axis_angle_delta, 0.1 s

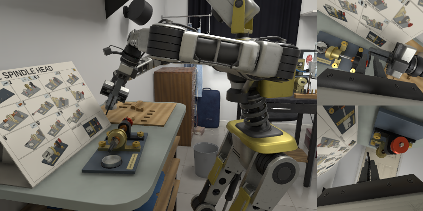R 517 -106 995, 20 89 -42, -90 -1 -44, 4. L 488 -89 1055, 43 -13 -89, -6 -99 12, 20. Base. Camera 434 789 1229, -12 -96 -26, -99 13 -2

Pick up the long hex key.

right position: 0.0 0.0 0.0; gripper: 0.0
left position: 1.0 -0.2 -1.9; rotation: -0.78 -0.62 -0.01 0.4
base: 0.0 0.0 0.0
